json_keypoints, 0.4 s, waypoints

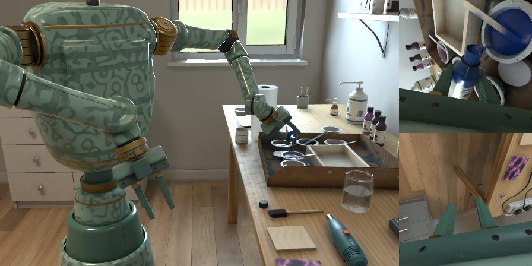R 520 -157 163, 47 12 -88, 42 84 34, 35. L 361 632 94, 37 68 -64, -55 -39 -73, 40. Camera 1085 -611 566, -67 68 -31, 71 70 -1
{"right": {"points": [464.2, -171.4, 268.1, 508.3, -180.6, 153.5, 531.6, -134.0, 172.1]}, "left": {"points": [316.6, 551.0, 170.9, 344.1, 620.3, 72.3, 377.3, 643.7, 116.2]}}

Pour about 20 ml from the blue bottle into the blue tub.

{"right": {"points": [464.1, -171.6, 268.2, 508.3, -180.7, 153.7, 531.6, -134.2, 172.3]}, "left": {"points": [308.1, 545.6, 188.5, 343.9, 611.9, 91.4, 360.4, 641.8, 132.6]}}
